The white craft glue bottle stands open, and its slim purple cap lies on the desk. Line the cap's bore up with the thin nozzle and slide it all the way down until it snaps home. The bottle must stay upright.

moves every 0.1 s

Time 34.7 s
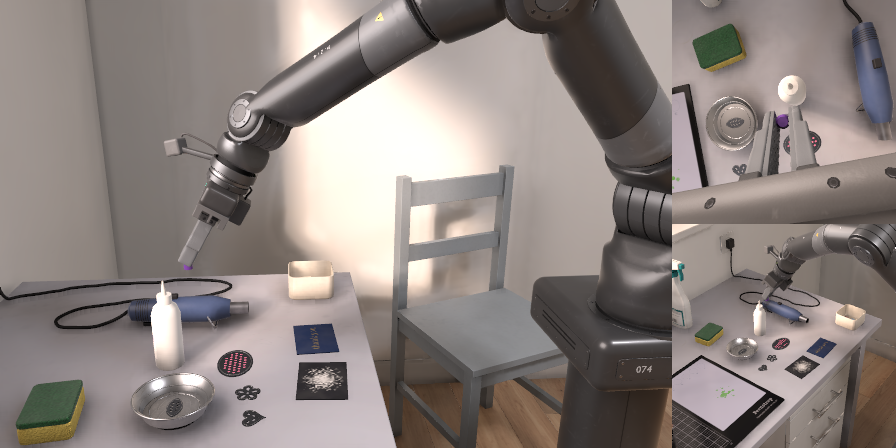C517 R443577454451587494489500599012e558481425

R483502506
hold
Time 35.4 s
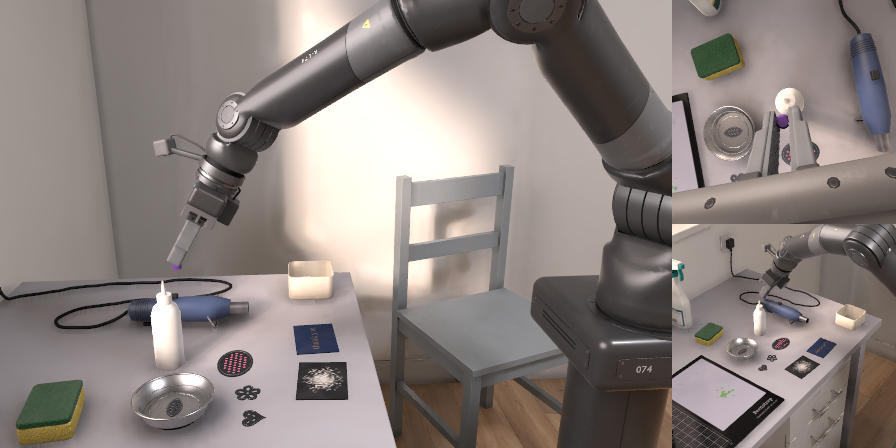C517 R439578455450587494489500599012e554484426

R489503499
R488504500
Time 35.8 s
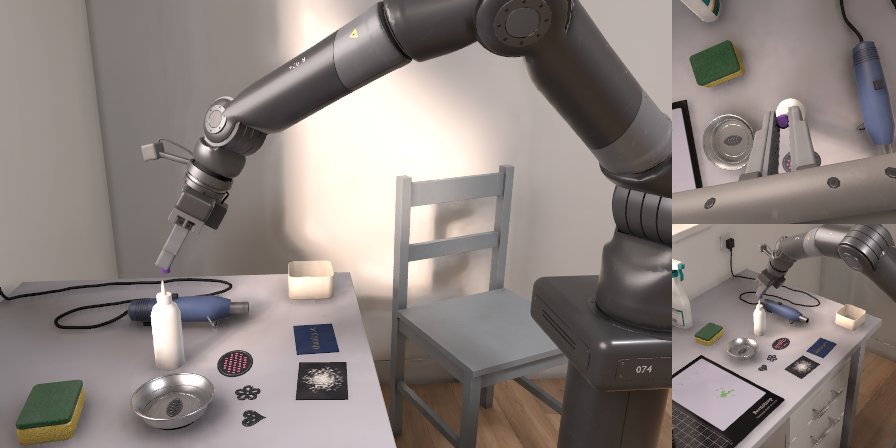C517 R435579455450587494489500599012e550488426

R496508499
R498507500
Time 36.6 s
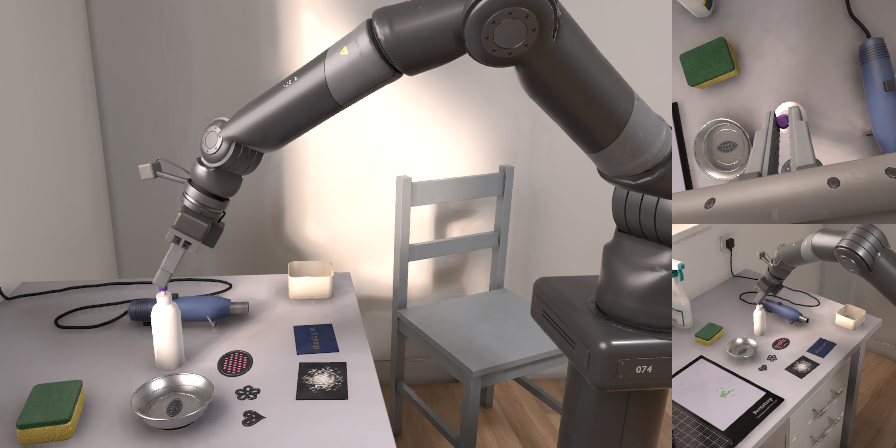C517 R434587455450587494489500599012e547491427

R500509500
R500509500500500499500
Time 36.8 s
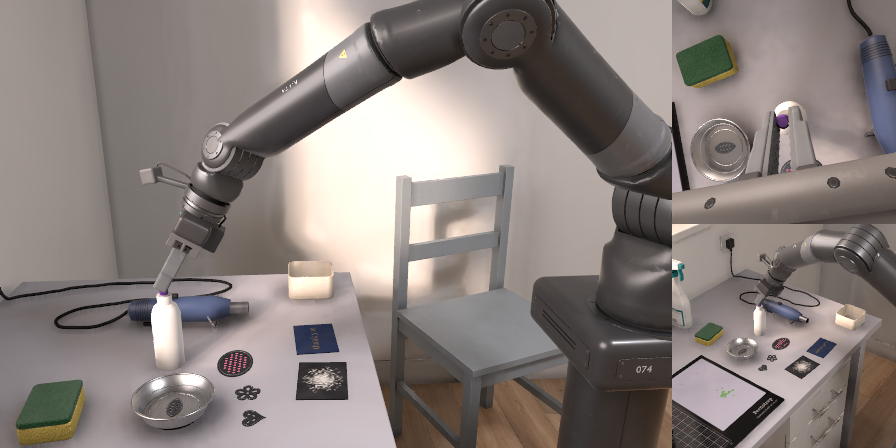C517 R434588455450586494489500599012e547491427

R501511500500500498500
R501514500
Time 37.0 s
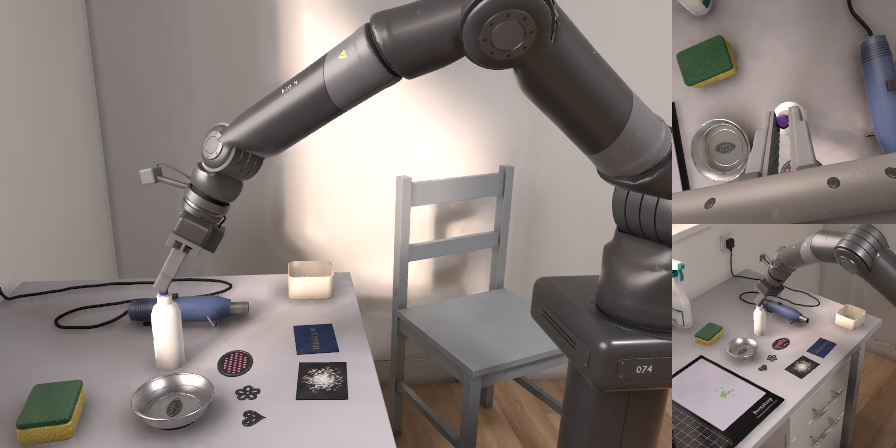C517 R434588455450587494489500599012e547491427

R501515500
hold
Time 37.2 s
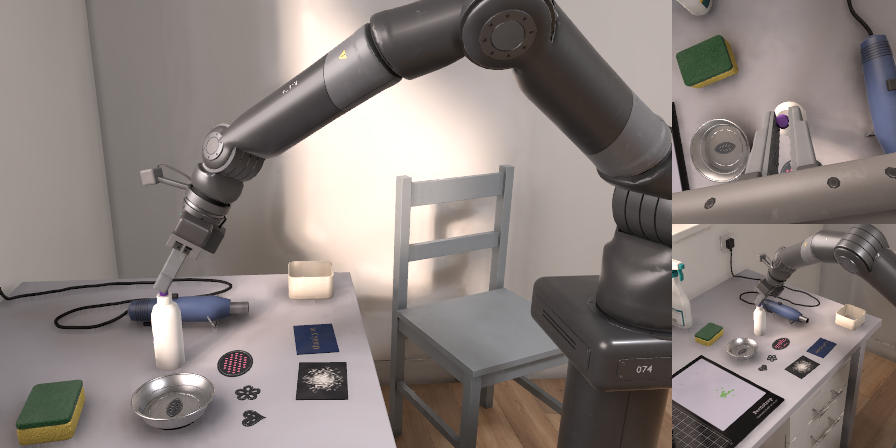C517 R434588455450586494489500599012e547491427

R501514500501500497500
hold
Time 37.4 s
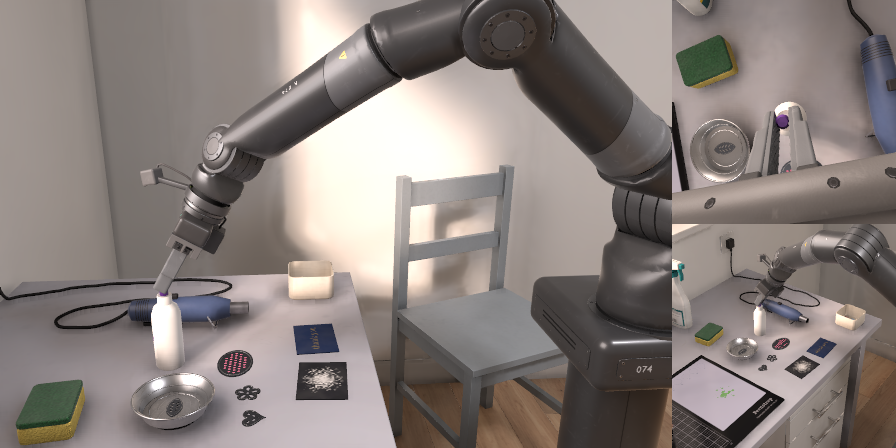C517 R434588455450586494489500599012e547492427

hold
R501508500500500499500
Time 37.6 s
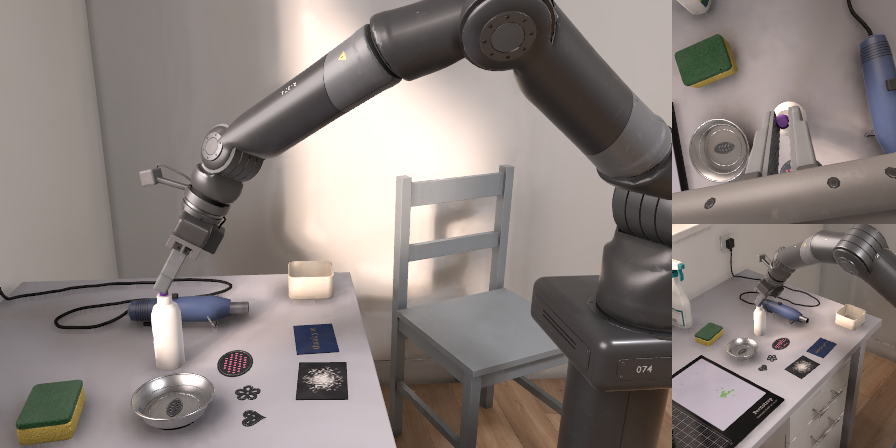C517 R434588455450587495489500599012e547492427

R500503500
R500499500500500499500
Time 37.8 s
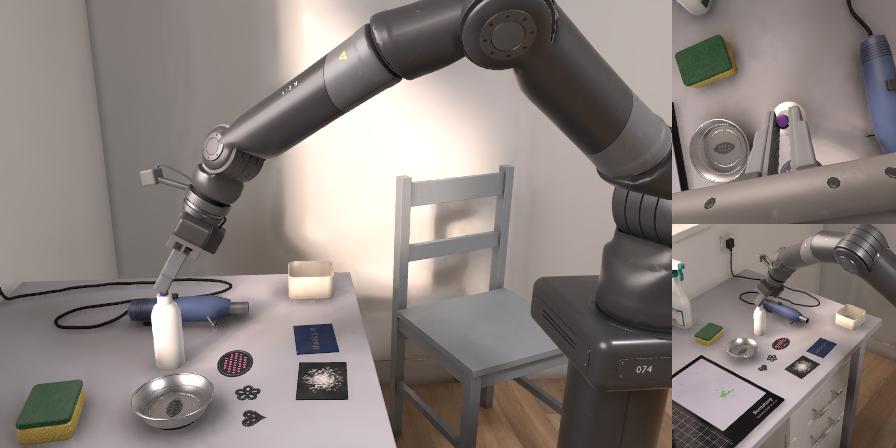C517 R434588455450587495489500599012e547491427

R500495500
hold
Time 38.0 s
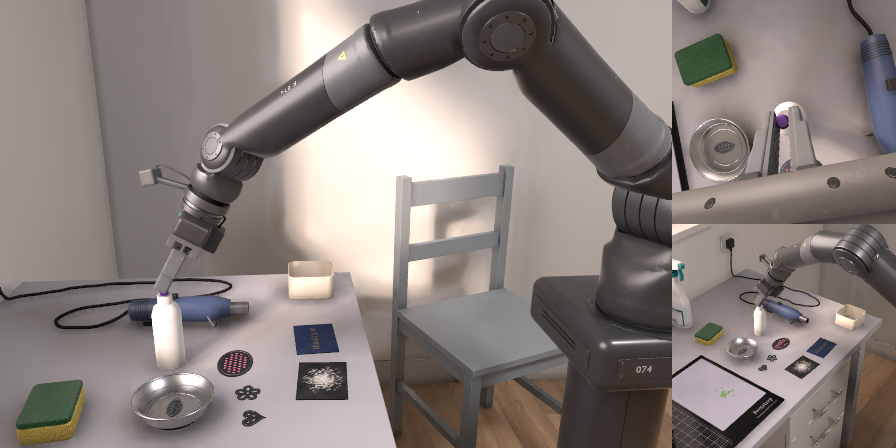C517 R434588455451587495489500599012e547492427

R500496500
hold
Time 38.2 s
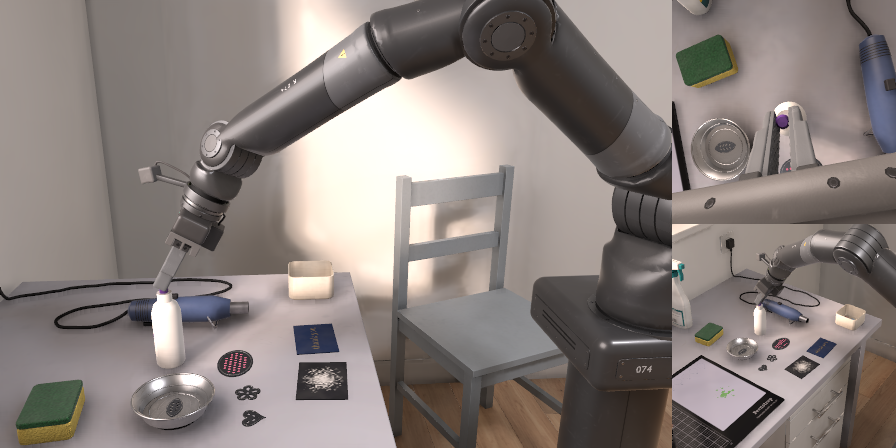C517 R434587455451587495489500599012e547491427

hold
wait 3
R500498499
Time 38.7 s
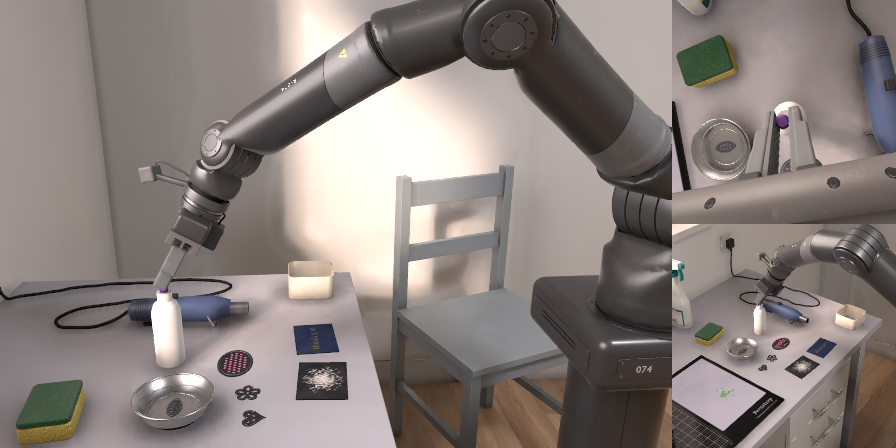C517 R434587455451587495489500599012e547491427

hold
hold
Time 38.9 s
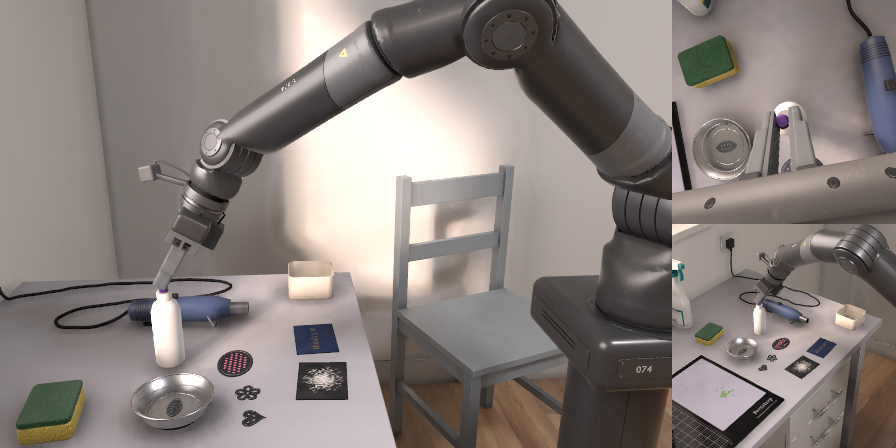C517 R434587455451587495489500599012e547491426

hold
R500502500
R500505500500500500516
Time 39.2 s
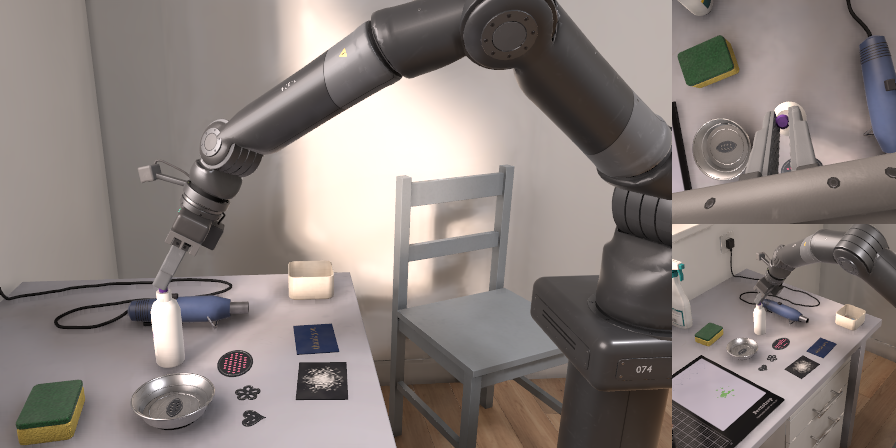C517 R434587455451587495489500599012e547491426

hold
hold
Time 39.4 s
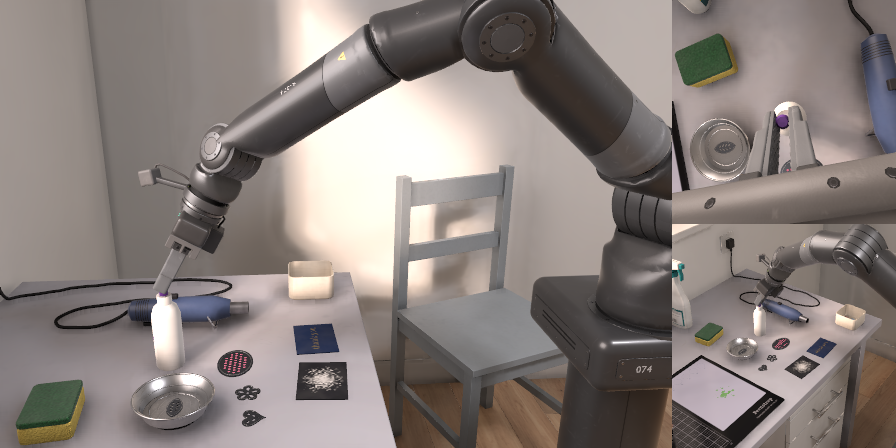C517 R434588455451587495489500599014e547492426

hold
hold
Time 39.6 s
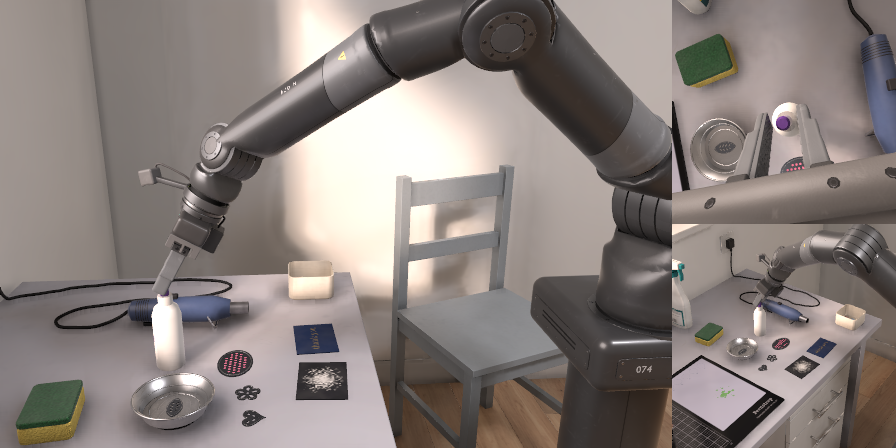C517 R434588455451587495489500599028e547492426

hold
R501498500500500500515
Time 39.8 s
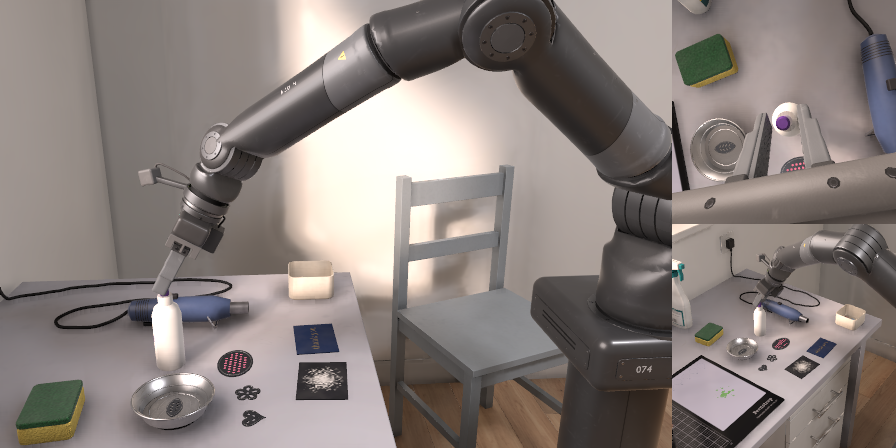C517 R434588455451587495489500599028e547492426

R501491500
R502481500500500500521
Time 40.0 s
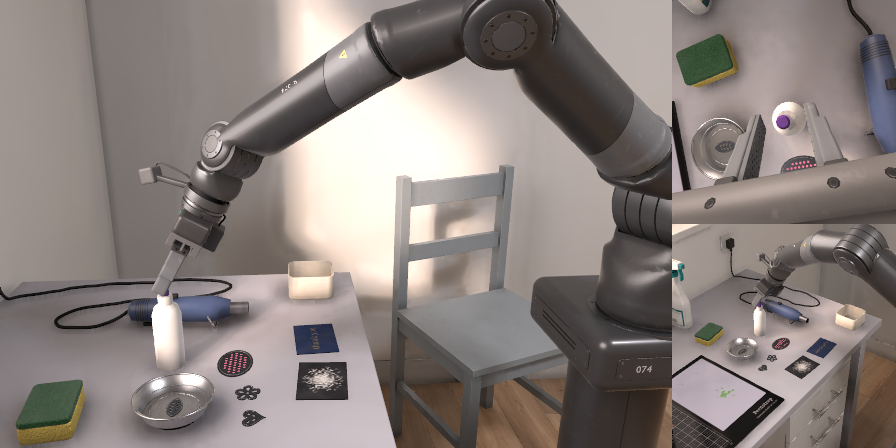C517 R434587455451587495489500599043e547491426

R505470501
R509463501500500500521
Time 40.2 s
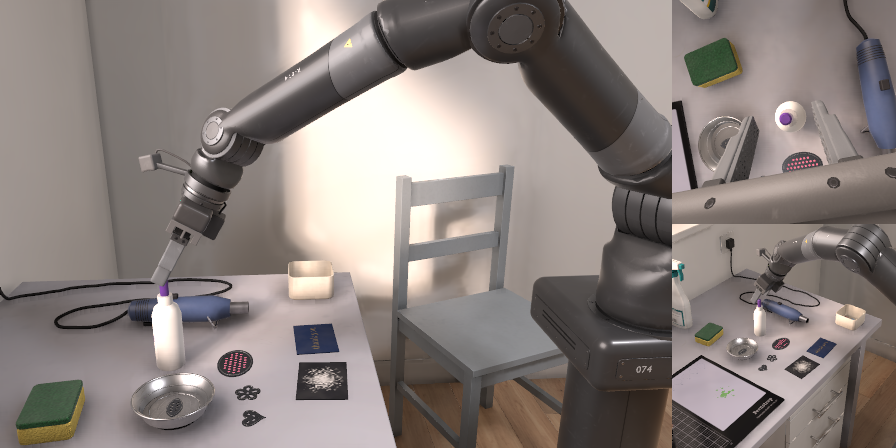C517 R435581455451587495489500599058e550489426

R512460502
R513462501500500500514
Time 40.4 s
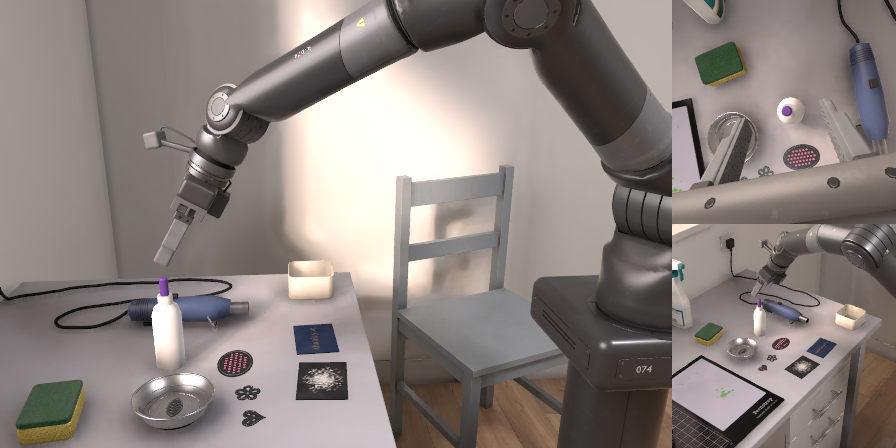C517 R436575455451587495489500599071e554484426

R512469502
R510477501
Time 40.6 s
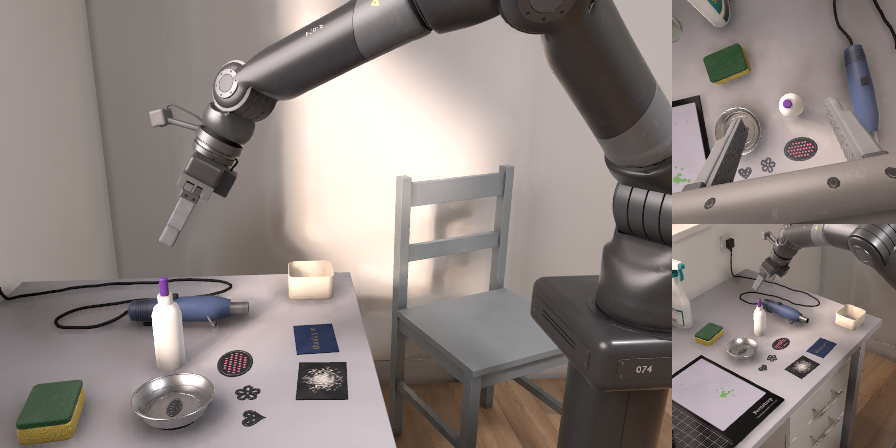C517 R440566456450587494489500599081e558481426

R506488501
hold
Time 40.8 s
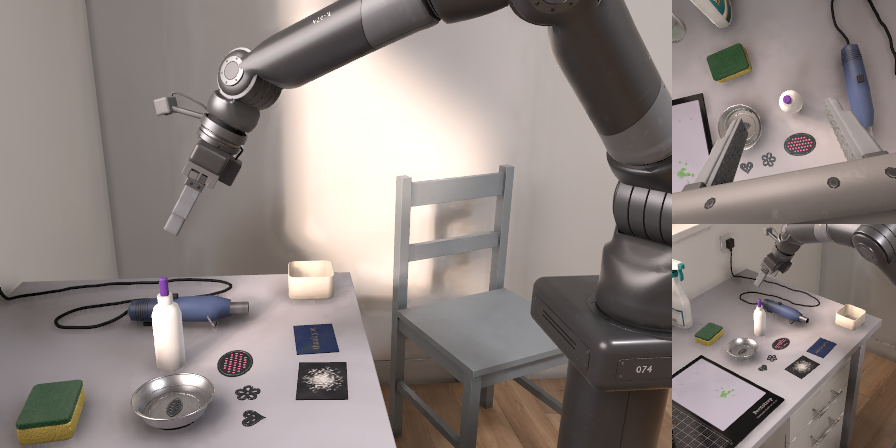C517 R441563456450587494489500599081e560479426

hold
hold
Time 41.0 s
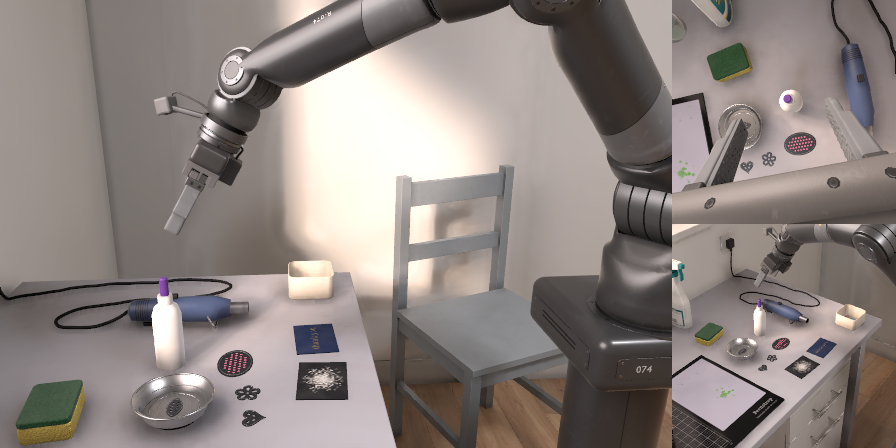C517 R441563456451587495489500599081e560479426

hold
hold
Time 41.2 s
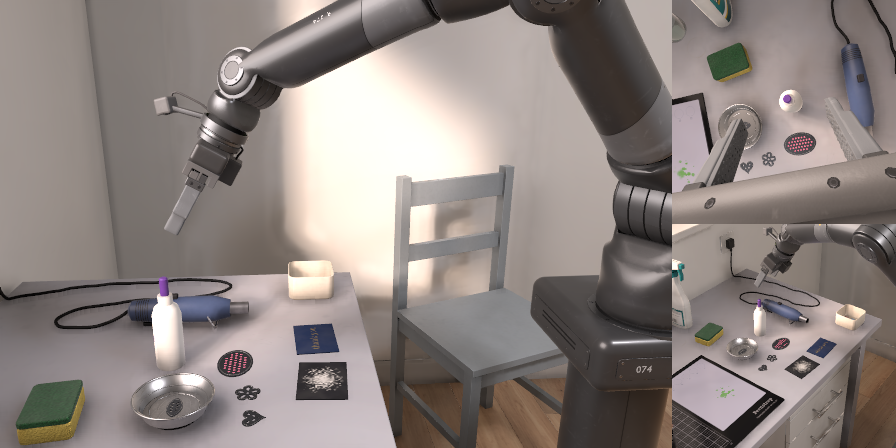C517 R441563456451587495489500599081e560479426

hold
hold
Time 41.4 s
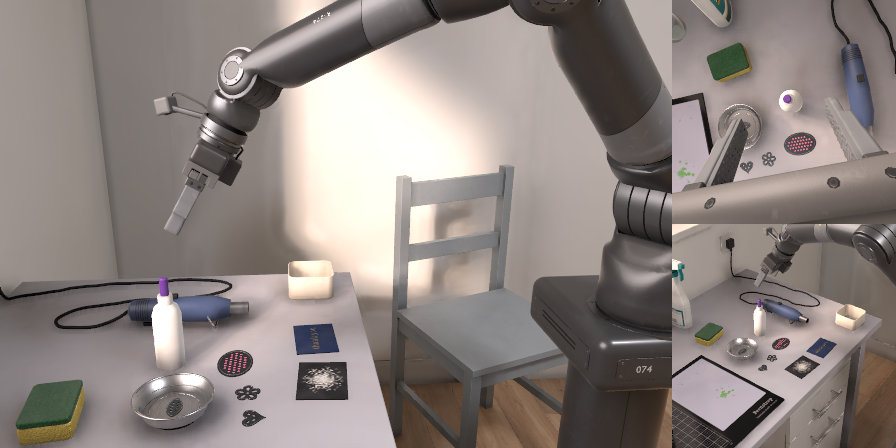C517 R441563456451587495489500599081e560479426

hold
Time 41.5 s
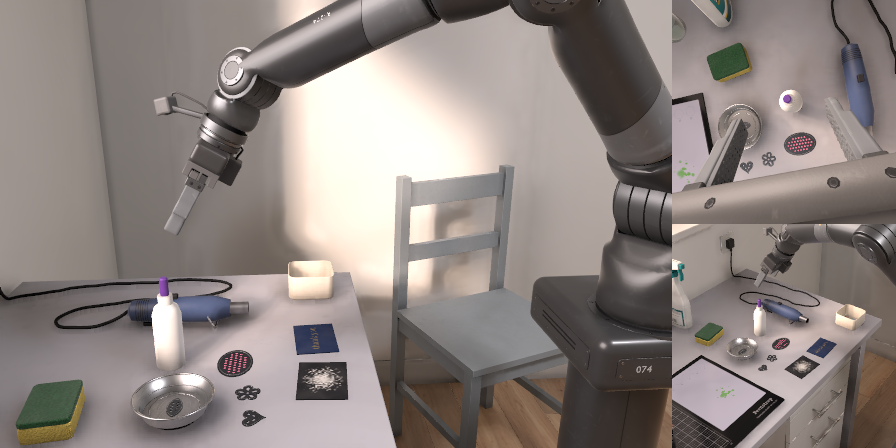C517 R441563456451587495489500599081e560479426

R500500500
done
